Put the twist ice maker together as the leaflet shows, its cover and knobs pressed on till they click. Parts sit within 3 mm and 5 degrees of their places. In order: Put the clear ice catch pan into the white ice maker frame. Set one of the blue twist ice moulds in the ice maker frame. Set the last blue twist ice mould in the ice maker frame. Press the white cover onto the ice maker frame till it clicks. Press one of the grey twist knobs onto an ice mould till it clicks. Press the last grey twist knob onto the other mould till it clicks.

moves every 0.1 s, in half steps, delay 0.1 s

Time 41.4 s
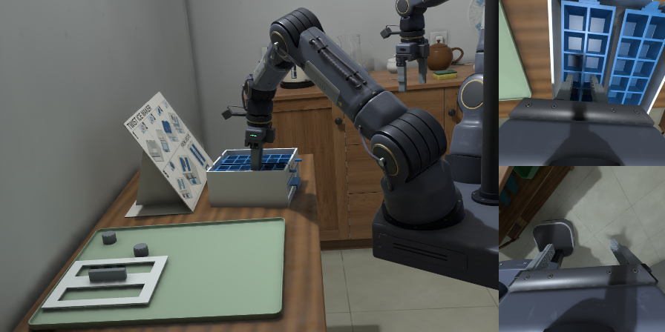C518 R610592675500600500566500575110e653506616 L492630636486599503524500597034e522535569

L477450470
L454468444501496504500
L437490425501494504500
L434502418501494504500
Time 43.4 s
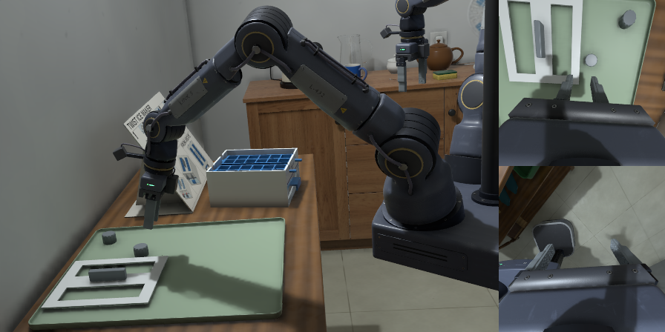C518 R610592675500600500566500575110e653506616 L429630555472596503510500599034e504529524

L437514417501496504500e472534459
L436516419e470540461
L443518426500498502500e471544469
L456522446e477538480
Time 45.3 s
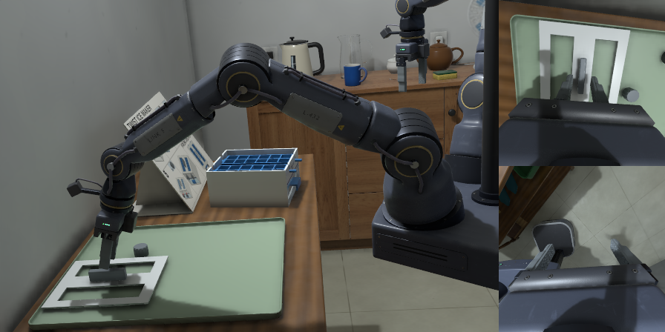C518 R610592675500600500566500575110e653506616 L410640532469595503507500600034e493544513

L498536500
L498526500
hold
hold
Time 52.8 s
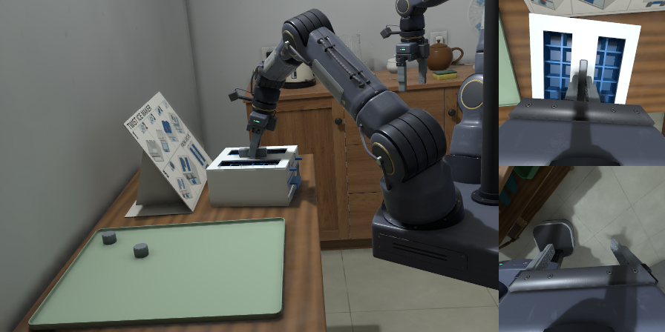C518 R610592675500600500566500575110e653506615 L490624649470595507524500597013e528536576

L500500498
hold
L501496496
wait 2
R501498496500500500460 L503496496500500500537
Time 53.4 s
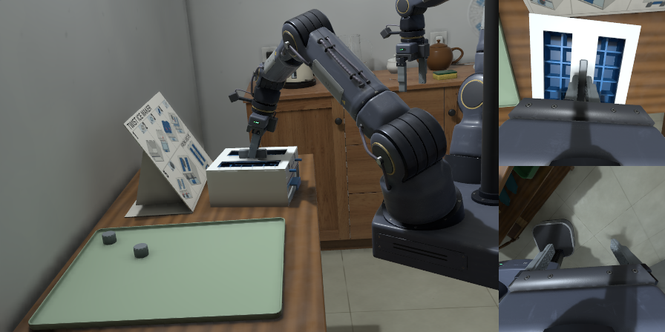C518 R610592675500600500566500575110e653506616 L490624649470595508524500597013e528536576

R501498496500500500460
R500498498500500500460
hold
hold
R501498496500500500460
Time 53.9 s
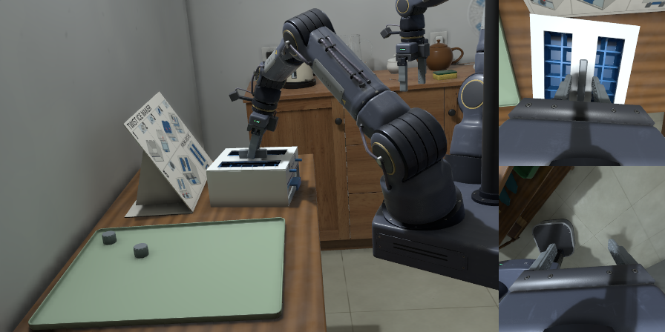C518 R610592675500600499566500575093e653506616 L490624649469595508524500597046e528536576

R501498496500500500460
R501498496502500500463
hold
R498498498500500500500
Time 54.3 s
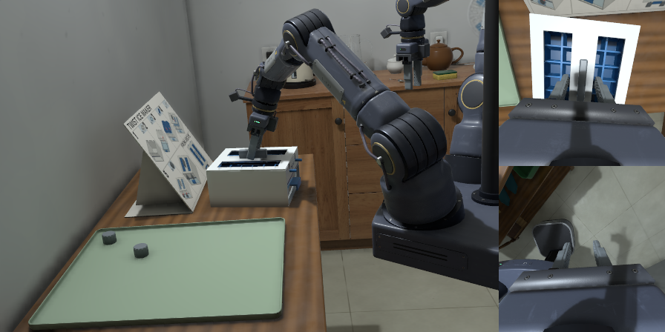C518 R610592675500600500566500575036e653506615 L490624649470595508524500597050e528536576

hold
hold
L500490498
L503472496
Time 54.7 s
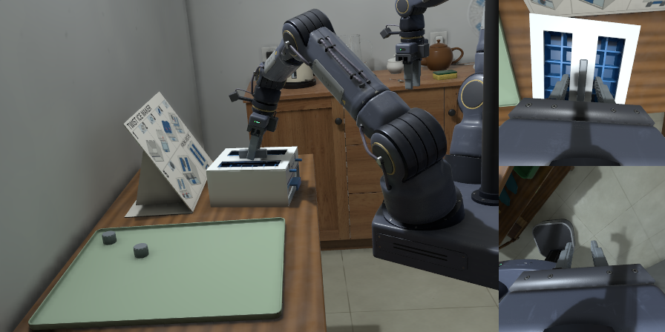C518 R610592675500600500566500575035e653506616 L490624649470595507524500597050e528536576

L500456490500508502500
L492446476501524504500
R491500494 L473454455503538507500e474456433
R471504489502498500500 L450476435505544507500
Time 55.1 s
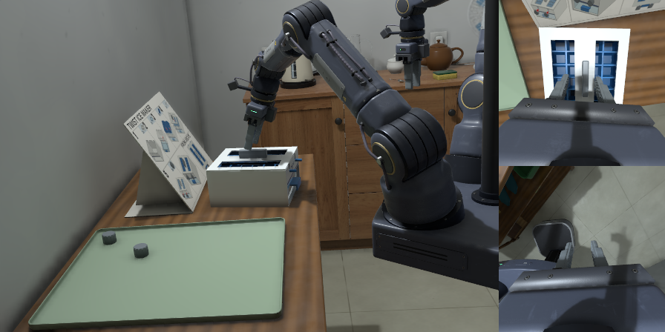C518 R609592675500600499566500575035e653506616 L488614644468594513539500592050e527529567

R444508485502496502500 L435500425505546507500
R420512481502494502500 L436512423503542507500
R407514477504492503500 L438518423503540507500
R403516476505488505500 L439522425505538505500
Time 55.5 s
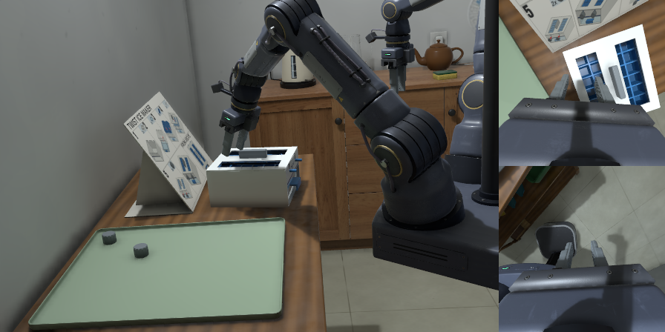C518 R596595672499600501564500577035e650506620 L475615630470592525563500577050e519525553

R401516476505486507500 L440522423505536505500
R397518475505486507500 L438524421505536505500
R399518475505486507500 L440526423506536503500
R401516476505484509500 L441526424506536503500
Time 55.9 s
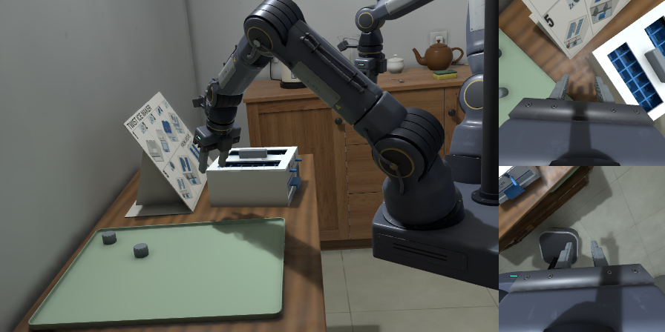C518 R574599667495600504556500583035e640508628 L462621614475590536582500557050e509526536

R399518475505484509500 L440526421506536503500
R399516475505484509500 L441526424506534503500
R399516475505484509500 L442526422506534503500e456566412
R399516473504482511500 L442524422506534503500
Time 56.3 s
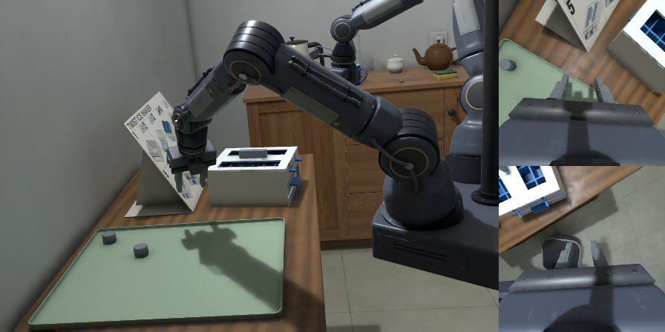C518 R551603662489599506545500589035e628511634 L449626598484588545594500534050e499535517

R399516473502484511500 L442524420506534503500
R401516476503484509500 L444524420506536501500
R399514473503484509500 L444524422508536501500
R401514474503486509500 L443522424508536501500
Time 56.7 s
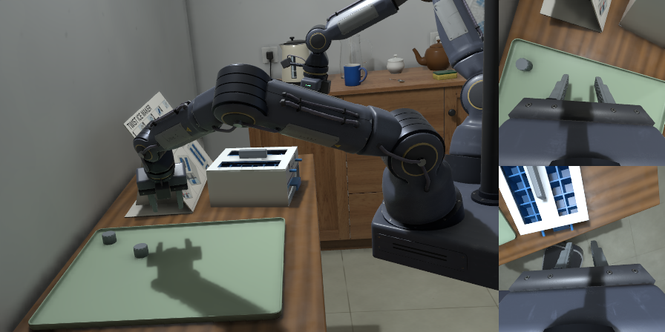C518 R529606657482598507534500594035e612516638 L436632581496585552600499509050e492551501

R399514475503488509500 L444520422506538501500
R399512475503488507500 L445518424506538501500
R401512476503490507500 L457520438506530501500
R407512477 L474522461504518501500
